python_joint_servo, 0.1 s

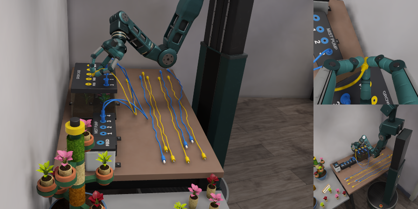R joints 12 13 121 53 -109 65, 535 34 1017, 71 16 -69, 37 -91 17, 8, tips 0 -12 150, 10 6 150, -12 7 151. Torso joints 722. Base. Camera 954 1228 1529, -46 -77 -45, -88 47 8
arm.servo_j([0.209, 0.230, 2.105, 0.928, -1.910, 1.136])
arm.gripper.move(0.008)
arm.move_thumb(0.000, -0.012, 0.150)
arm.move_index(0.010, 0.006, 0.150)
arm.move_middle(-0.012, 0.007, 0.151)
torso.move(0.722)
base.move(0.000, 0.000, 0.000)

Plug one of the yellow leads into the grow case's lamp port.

arm.servo_j([0.270, 0.244, 2.106, 0.958, -1.904, 1.283])
arm.gripper.move(0.000)
arm.move_thumb(0.001, 0.004, 0.141)
arm.move_index(-0.012, -0.005, 0.134)
arm.move_middle(0.012, -0.002, 0.136)
